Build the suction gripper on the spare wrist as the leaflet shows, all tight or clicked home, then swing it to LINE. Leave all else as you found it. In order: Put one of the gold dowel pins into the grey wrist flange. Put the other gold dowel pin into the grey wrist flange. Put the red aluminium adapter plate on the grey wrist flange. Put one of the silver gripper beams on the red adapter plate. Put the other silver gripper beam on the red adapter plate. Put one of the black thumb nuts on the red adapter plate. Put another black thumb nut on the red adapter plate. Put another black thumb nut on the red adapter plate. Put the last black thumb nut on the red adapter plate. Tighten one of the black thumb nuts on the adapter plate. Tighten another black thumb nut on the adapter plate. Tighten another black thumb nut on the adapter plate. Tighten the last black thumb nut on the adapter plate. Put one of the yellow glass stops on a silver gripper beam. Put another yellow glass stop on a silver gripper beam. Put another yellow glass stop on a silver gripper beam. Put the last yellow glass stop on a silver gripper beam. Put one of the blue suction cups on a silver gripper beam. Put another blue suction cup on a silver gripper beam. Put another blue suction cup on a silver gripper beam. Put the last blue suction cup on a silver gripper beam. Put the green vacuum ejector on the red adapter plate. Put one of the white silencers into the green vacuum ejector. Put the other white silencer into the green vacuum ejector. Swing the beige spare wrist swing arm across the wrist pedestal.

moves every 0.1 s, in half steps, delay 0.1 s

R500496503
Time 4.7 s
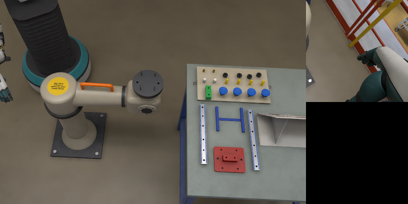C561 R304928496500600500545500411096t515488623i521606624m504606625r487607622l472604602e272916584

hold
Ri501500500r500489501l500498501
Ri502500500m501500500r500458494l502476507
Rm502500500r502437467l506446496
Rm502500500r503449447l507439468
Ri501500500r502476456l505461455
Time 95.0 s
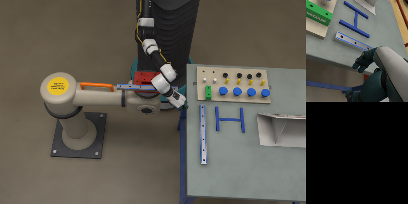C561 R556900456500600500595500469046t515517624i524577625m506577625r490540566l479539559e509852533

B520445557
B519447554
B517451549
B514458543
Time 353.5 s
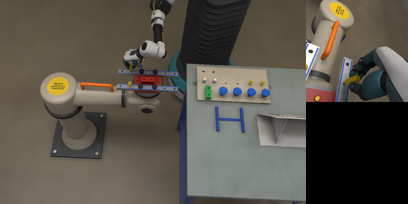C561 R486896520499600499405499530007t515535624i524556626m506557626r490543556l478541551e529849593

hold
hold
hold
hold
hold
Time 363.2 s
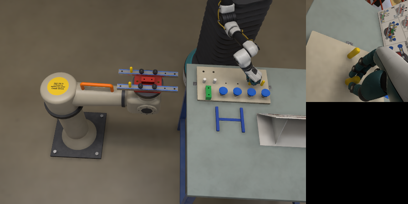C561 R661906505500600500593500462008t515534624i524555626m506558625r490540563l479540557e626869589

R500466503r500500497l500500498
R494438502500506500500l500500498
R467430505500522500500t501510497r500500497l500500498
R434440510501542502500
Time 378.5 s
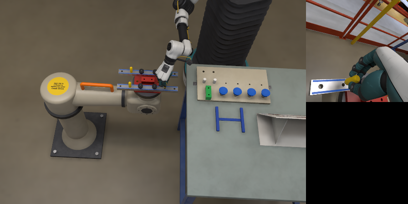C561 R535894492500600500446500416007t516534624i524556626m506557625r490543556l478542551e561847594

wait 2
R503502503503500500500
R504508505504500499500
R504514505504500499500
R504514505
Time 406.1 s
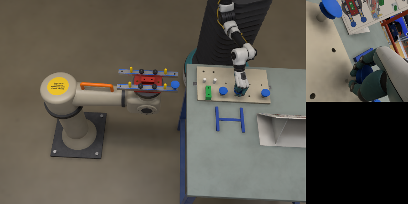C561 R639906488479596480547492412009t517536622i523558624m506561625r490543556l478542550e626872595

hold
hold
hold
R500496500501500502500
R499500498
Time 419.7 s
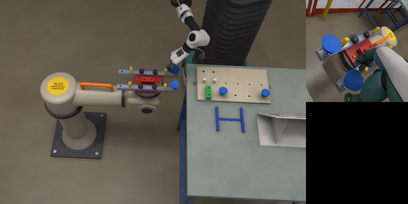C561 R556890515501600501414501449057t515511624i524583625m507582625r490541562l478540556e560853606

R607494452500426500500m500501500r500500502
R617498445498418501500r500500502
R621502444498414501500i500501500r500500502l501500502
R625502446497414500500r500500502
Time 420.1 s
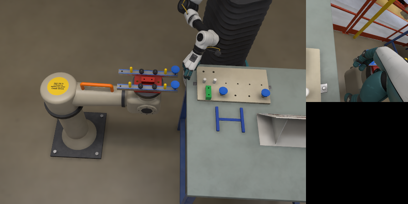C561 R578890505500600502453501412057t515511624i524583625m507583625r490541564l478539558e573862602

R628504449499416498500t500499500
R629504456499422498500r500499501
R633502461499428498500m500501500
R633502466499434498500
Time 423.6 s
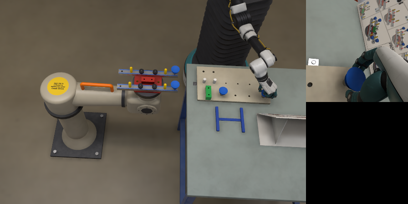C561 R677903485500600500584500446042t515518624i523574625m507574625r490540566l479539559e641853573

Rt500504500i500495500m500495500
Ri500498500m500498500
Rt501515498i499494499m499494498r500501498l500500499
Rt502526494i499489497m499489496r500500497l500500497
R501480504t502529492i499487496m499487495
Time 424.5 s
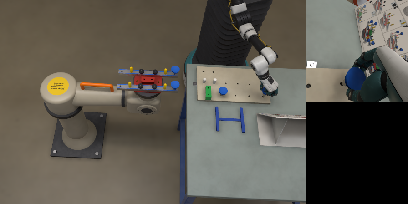C561 R675894485500600499584500445036t515521624i524571625m506571625r490540561l479540555e639854574

R398454505500518500500l500500498
R379468505502522499500
R368476504500526500500t504529491r500501498l500500498
R365480504500526500500
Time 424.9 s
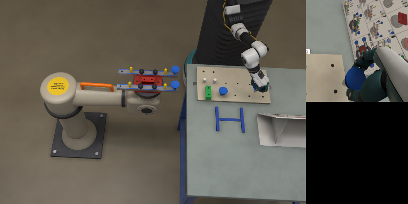C561 R654886485500600499575500434036t514520624i525571625m506571625r490540559l479540553e624860576

R366480505500526500500
R366478505500526500500r499501499l500501499
R365478504500526500500
R364480505500524500500
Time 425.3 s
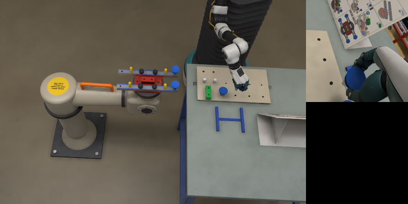C561 R627883485500600499562499422035t515521624i525571625m506571625r490541557l479541552e602861578

R365480504501524502500i497485496r500501499
R364480505501526502500
R368478504500526500500
R365480507500526500500
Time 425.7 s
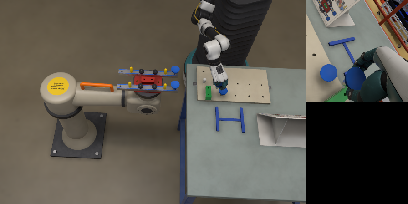C561 R599879486500600500548500412035t516521624i524571625m506571625r490542556l478541551e579854583

R364478505500526500500
R364480505500526500500
R365478504500526500500
R364480505498526501500
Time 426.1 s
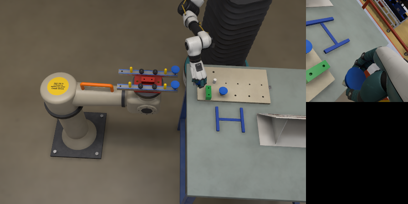C561 R572876486500600500532500405035t516521624i523571625m506571625r490542556l478541551e562843588

R365478504498526501500
R365480504498526501500
R365478504500526500500t502528491r500501500
R388482505500522500500
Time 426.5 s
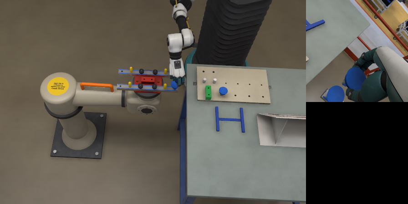C561 R545873486500600499514499401035t516521624i523571625m506571625r490542556l478541551e555833588

R427486505500514500500
R469492504500508503500
hold
hold
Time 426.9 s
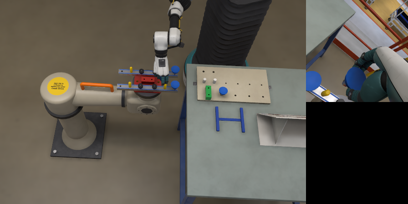C561 R531871487500600500505500400036t516521624i523571625m506571625r490543556l478541551e554831587

hold
hold
R501496504
B500495498
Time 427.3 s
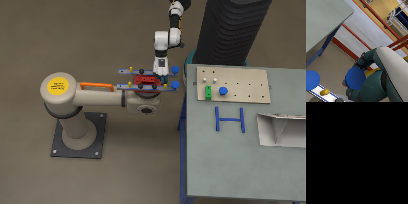C561 R531871487500600500504500400036t516521624i523571625m506571625r490543556l478541551e554831587

Rt501528492 B500487494
B500479490
B501471486
B501464483
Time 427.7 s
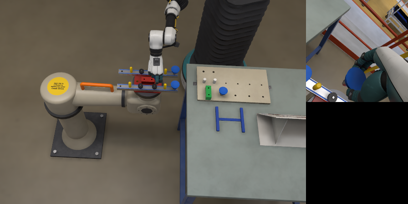C561 R519871488499600500502500400036t515521624i523571625m506571625r490543556l478541551e545831587

B500460481
B500459480
B500459480
B500460481
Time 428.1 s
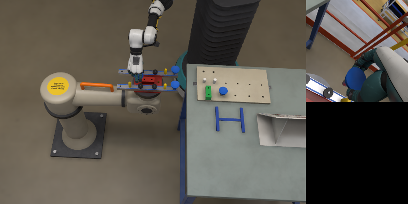C561 R492871491500600500496500400036t515521624i523571625m506571625r490543556l478541551e525831589

B501465483
B501471486
R507494502500500500500 B500479490
B500488494
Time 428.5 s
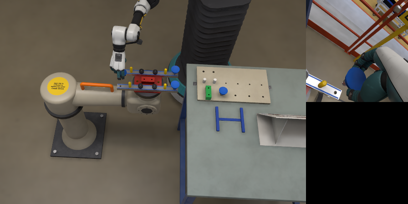C561 R473871494500600500492500400036t514521624i523571625m506571625r490543556l478541551e510831591

hold
hold
hold
hold
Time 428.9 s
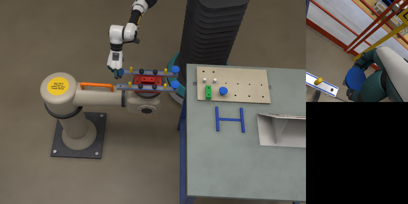C561 R473870495499600500491500400036t514521624i523571625m506571625r490543556l478541551e509831591

hold
hold
hold
hold
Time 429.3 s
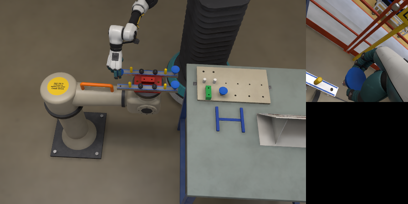C561 R472871494500600500491500400036t514521624i523571625m506571625r490543556l478541551e509831591

hold
hold
hold
R500532506
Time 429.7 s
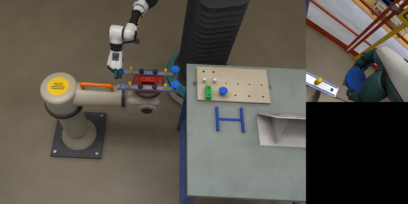C561 R472871495500600500491500400036t514521624i523571625m506571625r490543556l478541551e509831591

R498568507500500497500
R499590508
R500580506502500499500
R501558504
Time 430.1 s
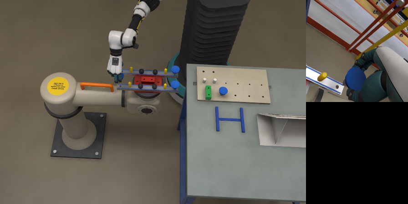C561 R472887495501600501491501400036t514521624i523571625m506571625r490543556l478541551e513836589

R503530503
hold
hold
hold
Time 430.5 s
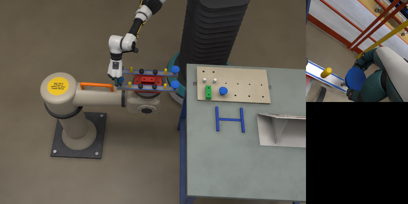C561 R472891495501600501491501400036t514521624i523571625m506571625r490543556l478541551e515837587

hold
hold
R504494505
hold
hold
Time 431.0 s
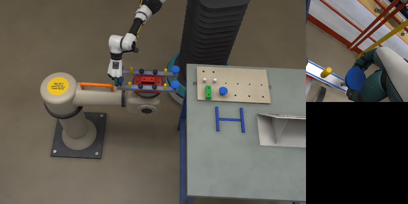C561 R472891496501600501491501400036t514521624i523571625m506571625r490543556l478541551e515837587

Rt503528492m500486496
hold
hold
R503502503
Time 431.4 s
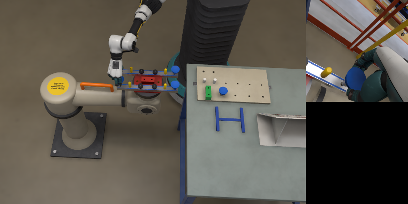C561 R472891496501600501491501400036t515521624i523571625m506571625r490543556l478541551e515837587

R503508503
R503512503
R503510503
R504506502
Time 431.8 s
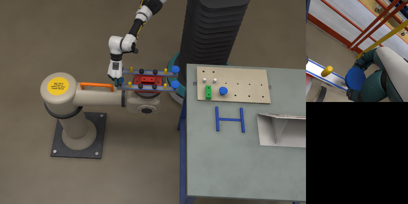C561 R471894496501600501491501400036t515521624i523571625m506571625r490543556l478541551e516838586

R505500503
hold
hold
hold
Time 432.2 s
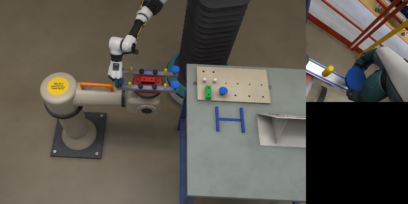C561 R472894495501600501491501400036t515521624i523571625m506571625r490543556l478541551e516838586

R503500503
R503506503
R504510505
R504508505
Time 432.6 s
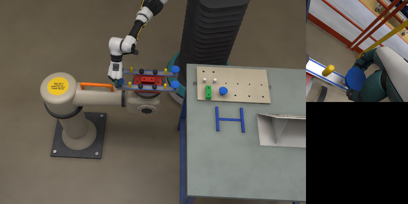C561 R472896495501600501491501400036t515521624i523571625m506571625r490543556l478541551e517839585

R504508505
R504508505
R504506505
hold
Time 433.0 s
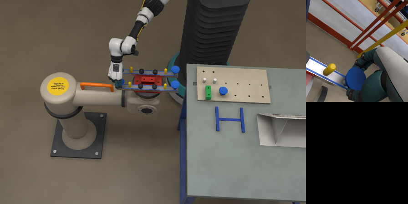C561 R472897495501600500491500400035t515521624i523571625m506571625r490543556l478541551e518839585

hold
R504496505
R504490505
R504490505
hold
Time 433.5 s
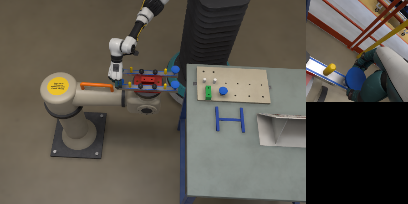C561 R471897495501600501491501400035t515521624i523571625m506571625r490543556l478541551e517839585

R504490505
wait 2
R504492505t502515497i499492499m500493498
R504494505t500501500i500500501m500499500
Rt500498500i500502500m500502500
Rt500496500i500504500m500504500
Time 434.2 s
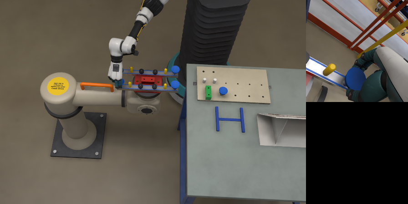C561 R471897495501600501491501400038t515519624i524572626m506572626r490543556l478541551e517839585

Rt500491499i500510499m500510499r500499502l500499501
R503492503t500491500i500511499m500511499r500500504l500499504
R503476503t500495500i500506499m500507499r500499504l500499503
R508458503i500501500m500501500l501499506
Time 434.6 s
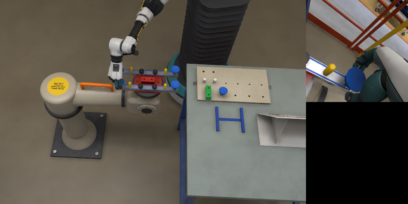C561 R472896495501600501491501400057t515511624i524583625m506583625r490543559l478540554e517838585

R531456502500492500500t500501500r500497504
R559466501500484500500r500498504
R589478499500476500500r500499504l500500502
R609486497500472500500i500501500m500501500r500500502
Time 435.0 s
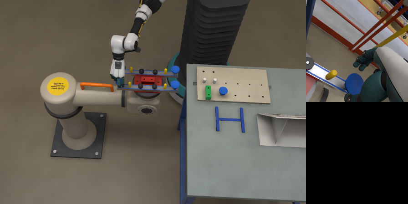C561 R479889495501600501498501400056t515511624i524582625m506582625r490540564l479539558e513839592

R624494495499468498500r500500502
R631496495499464498500t500499500
R634498495502464499500
R634496495502464499500
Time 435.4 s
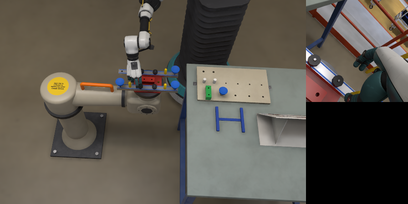C561 R503889494500600500521500402058t515511624i524583625m506583625r490540566l479539559e515844595

R632496493500464500500
R634496492499464498500
R635496493499464498500
R635498493500464500500i500501500m500501500
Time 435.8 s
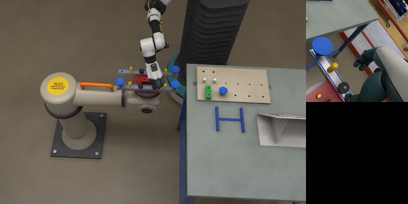C561 R529889492500600501544500410058t514510624i524583625m506583625r490540566l479539559e526853591

R635496493500462500500
R632496493500464500500
R632496493500464500500
R632498493500464500500t501499500
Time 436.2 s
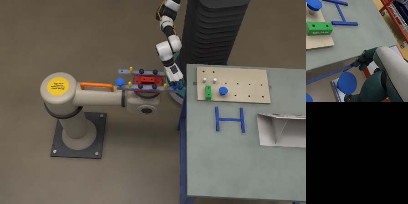C561 R556889491500600500565500424059t514510624i524584625m506584625r490540566l479539559e544861583

R631496495500464500500
R634496495500464500500i500501500m500501500
R632496496500464500500
R632496496500464500500t500499500
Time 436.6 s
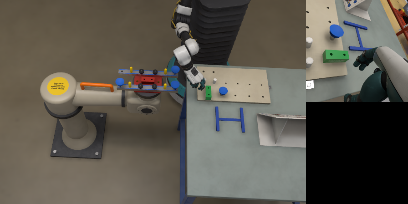C561 R582889489500600501582500443060t515509624i524584625m506584625r490540566l479539559e566863575

R626498496499466498500
R621502495499466498500
R611510496500470500500
R595516496498474501500
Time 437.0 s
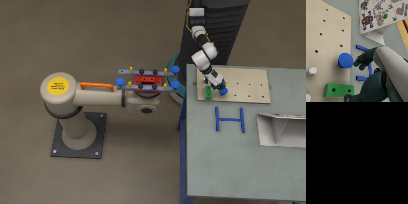C561 R607890488500600500593500464061t515509624i524585625m506585625r490540566l479539559e584859570

R561518500498484501500
R527514500
R507508502499498498500
hold
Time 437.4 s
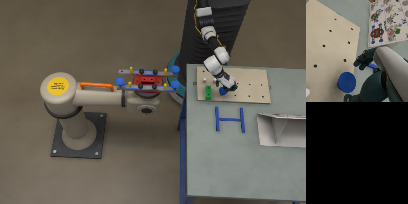C561 R617893487499600500596501473061t515509624i524585625m506585625r490540566l479539559e590856569

hold
hold
hold
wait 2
R501498502
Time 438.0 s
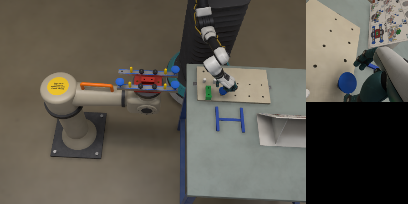C561 R618894487500600500597500474061t515509624i524585625m506585625r490540566l479539559e590857569

hold
hold
hold
R500512503
R500528503
